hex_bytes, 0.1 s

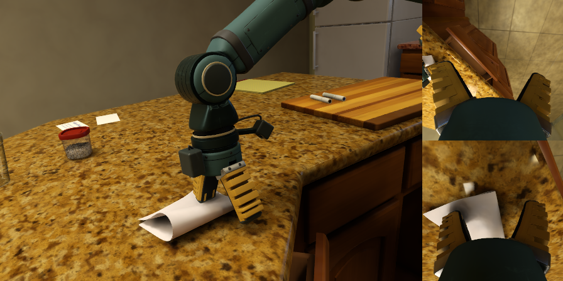R -4 264 436, 6 99 -8, 59 -10 -80, 77. L 242 43 267, 0 100 0, 44 0 -90, 87. Camera 276, -3 33 94, 99 10 0

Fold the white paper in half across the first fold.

8077F57CD7098067FC3B0800801800800800800009
